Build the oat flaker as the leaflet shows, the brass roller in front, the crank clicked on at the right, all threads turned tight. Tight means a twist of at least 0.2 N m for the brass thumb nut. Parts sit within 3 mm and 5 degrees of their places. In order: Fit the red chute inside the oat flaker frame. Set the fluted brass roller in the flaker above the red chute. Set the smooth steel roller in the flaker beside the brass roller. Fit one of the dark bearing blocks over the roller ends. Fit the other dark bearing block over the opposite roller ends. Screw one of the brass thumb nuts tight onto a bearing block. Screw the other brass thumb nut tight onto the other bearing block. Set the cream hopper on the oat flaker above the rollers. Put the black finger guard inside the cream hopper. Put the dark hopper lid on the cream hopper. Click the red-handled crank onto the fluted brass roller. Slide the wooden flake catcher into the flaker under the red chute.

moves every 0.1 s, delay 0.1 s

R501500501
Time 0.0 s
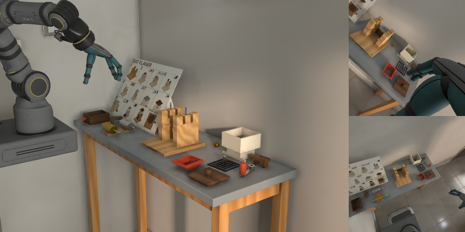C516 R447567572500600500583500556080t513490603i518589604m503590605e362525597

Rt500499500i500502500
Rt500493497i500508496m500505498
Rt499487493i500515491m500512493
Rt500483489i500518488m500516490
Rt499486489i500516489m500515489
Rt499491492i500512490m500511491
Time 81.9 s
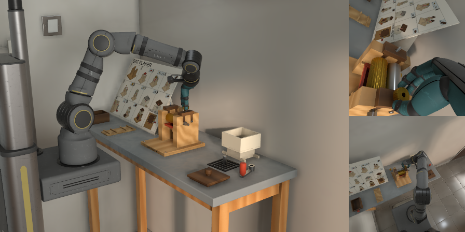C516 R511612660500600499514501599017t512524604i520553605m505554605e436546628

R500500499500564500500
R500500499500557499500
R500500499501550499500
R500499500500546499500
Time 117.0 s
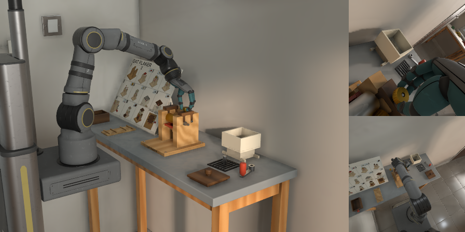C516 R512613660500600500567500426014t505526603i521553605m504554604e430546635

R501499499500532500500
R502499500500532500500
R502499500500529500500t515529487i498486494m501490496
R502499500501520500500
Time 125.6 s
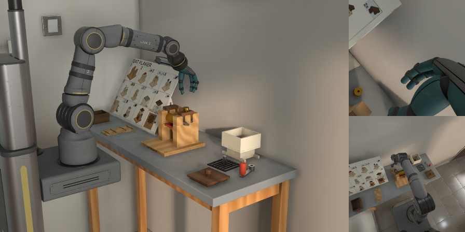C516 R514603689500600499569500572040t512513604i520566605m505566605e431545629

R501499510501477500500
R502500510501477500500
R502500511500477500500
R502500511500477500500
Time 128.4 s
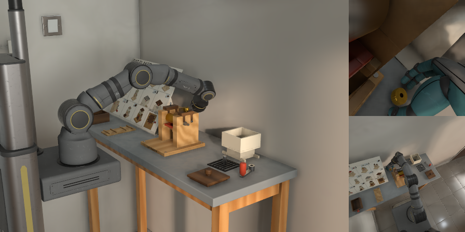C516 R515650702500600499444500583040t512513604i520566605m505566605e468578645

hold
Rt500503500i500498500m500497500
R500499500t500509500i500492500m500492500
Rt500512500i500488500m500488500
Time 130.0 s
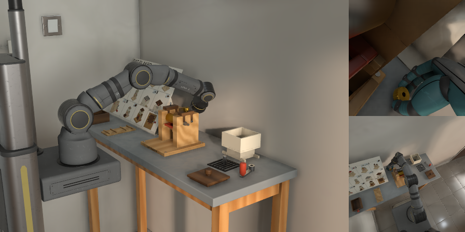C516 R515650702500600499444500583018t512524604i520555605m506555605e468578645

R500488500
R500475500
R500459499
R500448499
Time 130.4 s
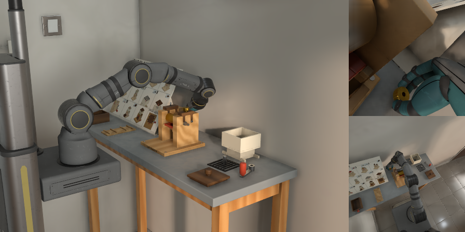C516 R515642702500600500444500583018t512524604i520555605m506555605e467576644

R498442496500498500500
R495441493501495500500
R490441487501490500500
R485442482500485500500
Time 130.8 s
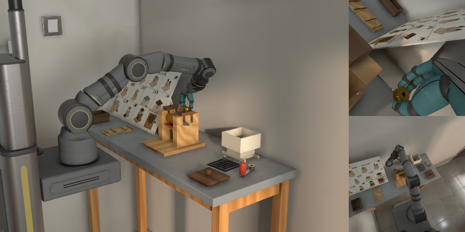C516 R513620700500600500440500580018t512524604i520554605m506555605e464570642

R481448477499482500500
R479456475499480501500
R478471474500480501500t502512497
R478486474500479501500
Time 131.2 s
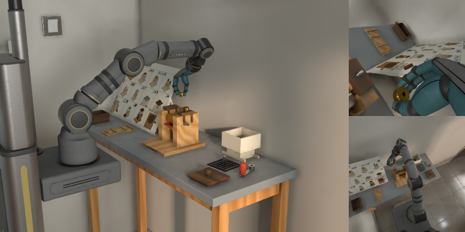C516 R506604691501600500423500563018t512524604i520555605m506555605e460564639

R479504474500480501500
R480515475499481501500
R484515480500484501500
R489508487500489500500
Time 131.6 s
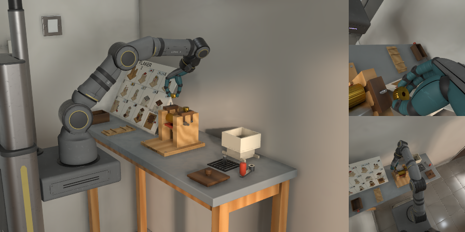C516 R499607682500600500410500543018t513524604i520555605m506555605e456559635

R494502493500494500500
hold
hold
hold
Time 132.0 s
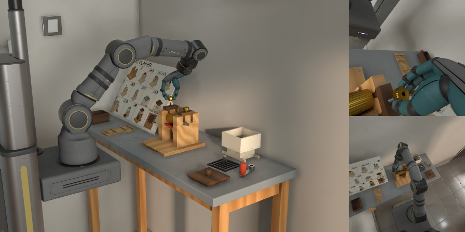C516 R497607680500600500408500538018t513524604i520555605m506555605e455558635

R501501500
R501503500
R501506500
R501507500
R500508500
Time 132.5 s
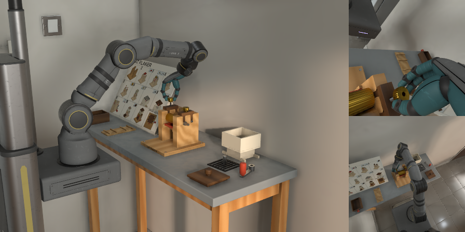C516 R497609681500600500408500538018t513524604i520555605m506555605e455558635

R500508500
R500506500
R501503500
hold
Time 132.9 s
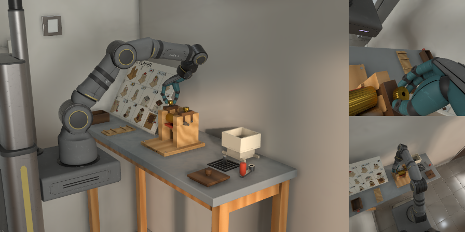C516 R497612681500600500408500539018t513524604i520555605m506555605e456558635

hold
R500500500
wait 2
R500500499500523500500t501513496i499494498m499493497
R500500499500546500500t501514496
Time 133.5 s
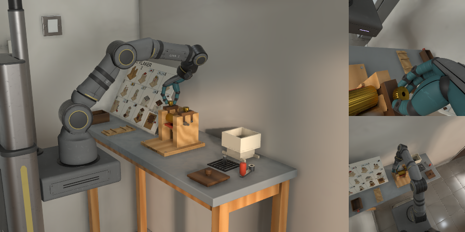C516 R497612681500600500411500545018t513524604i521555605m505555605e455557634

R500499499500562500500
R500499500500565500500m500493497
R500499500500565500500
R500499500500565500500
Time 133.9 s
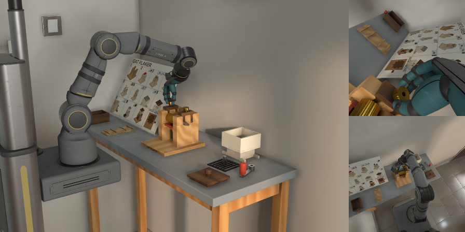C516 R497612681500600499470501596017t512524604i521554605m505554605e439547626

R500499500500565500500
R500499500500564499500
R500499499500558499500
R500499500500551499500
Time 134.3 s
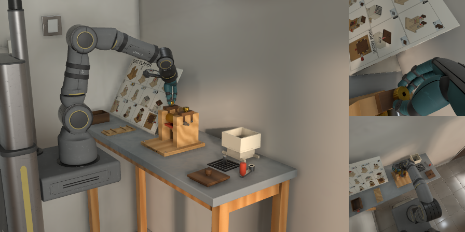C516 R497612680499600499549501587017t512525604i521555605m505555605e422542620

R500499500500546499500
R500499501500545499500
R500499501500545499500
R501500501500546500500
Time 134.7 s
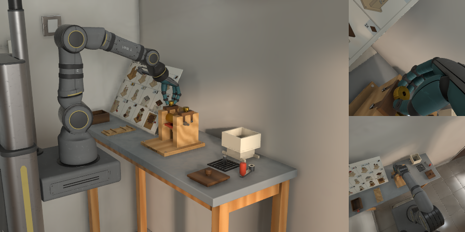C516 R497612681499600500589501546017t511526604i521555605m505556605e416542620

R501500500499551500500
R502499500499556499500t504512496i498493498m500491497
R502499500499561499500
R502499500499564499500
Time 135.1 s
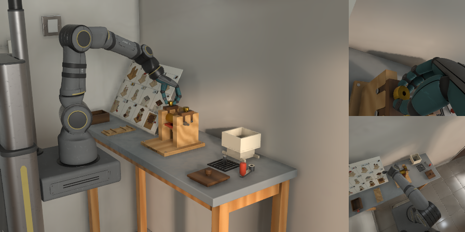C516 R497612681499600501598501479017t513525604i520555605m505555605e423543625

R502499501499566499500
R502499501498566499500
R502499500498566500500
R501499500498562501500t501510497i499495499m500495498
